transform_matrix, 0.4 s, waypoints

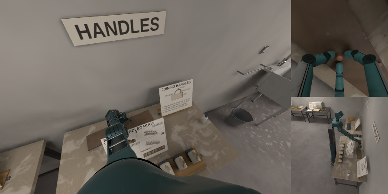R 588 1 29, 1 7 -100, -43 90 6, 27, tips 0 -21 152, 19 11 152, -19 11 152. Base. Head -22 48. Camera 102 -30 892, 62 -25 -74, -37 -93 0
matrix: -0.902 -0.431 0.007 0.588 -0.430 0.900 0.068 0.001 -0.036 0.059 -0.998 0.029; gripper: 0.027; thumb: 0.000 -0.021 0.152; index: 0.019 0.011 0.152; middle: -0.019 0.011 0.152
base: 0.000 0.000 0.000
head: -0.383 0.839

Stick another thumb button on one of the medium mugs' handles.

matrix: -0.905 -0.425 -0.001 0.588 -0.424 0.903 0.065 0.001 -0.027 0.059 -0.998 0.027; gripper: 0.019; thumb: 0.000 -0.016 0.152; index: 0.015 0.009 0.152; middle: -0.015 0.009 0.152
base: 0.000 0.000 0.001
head: -0.378 0.839
